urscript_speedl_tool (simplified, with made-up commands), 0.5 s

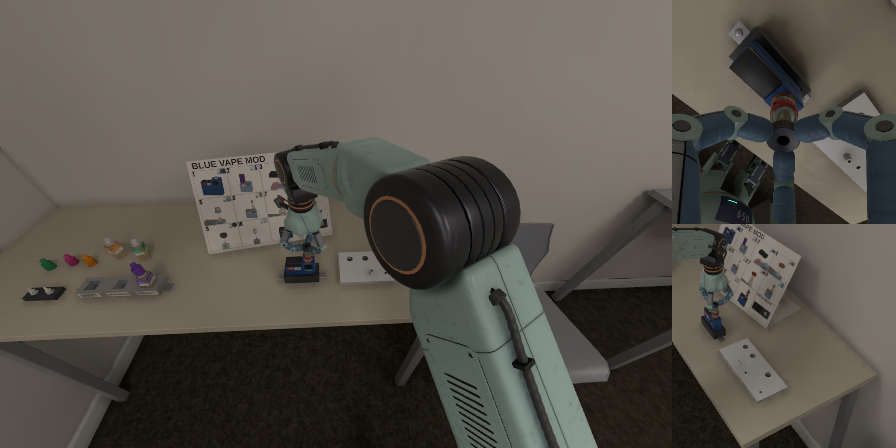R -79 517 449, 0 100 -1, 94 0 35, 20, tips 0 -19 131, 15 9 131, -15 9 132. Camera 1498, 0 69 73, 100 0 0

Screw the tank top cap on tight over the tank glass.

speedl(in_tool([0.000, 0.001, 0.000, 0.00, 0.00, 1.91]), a=5)
rq_move(245)
set_thumb([0.000, 0.000, 0.000])
set_index([0.000, 0.000, 0.000])
set_middle([0.000, 0.000, 0.000])
